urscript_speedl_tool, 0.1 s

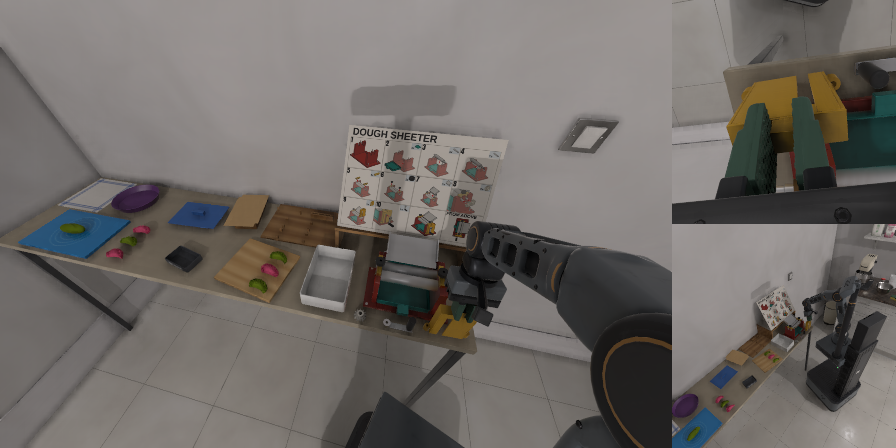R 283 522 259, -5 97 -25, -98 0 19, 15. Base. Head 33 44. Camera 669, 0 69 72, 100 0 0

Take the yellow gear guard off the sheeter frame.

speedl(in_tool([-0.018, 0.010, 0.062, -0.02, 0.02, 0.07]), a=5)
rq_move(255)
set_base([0.000, 0.000, 0.00])
set_head([0.00, 0.00])
